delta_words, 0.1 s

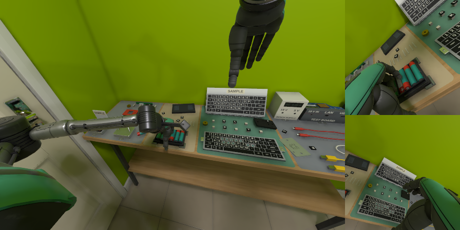R 140 111 296, 0 100 0, 45 0 89, 96, tips 15 -12 123, 21 106 124, 4 106 125, -13 107 122, -28 104 102. L -49 407 367, -1 100 1, -25 0 -97, 54, tips 15 0 124, 15 -94 125, 6 -43 74, -10 -40 66, -21 -39 60. Base. Camera 449, -5 60 80, 100 9 0

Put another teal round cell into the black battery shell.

R right 0t500500500i500500500 L down 3 open 1t500500500i500500500m500500500r500500500l500500500 B500500500
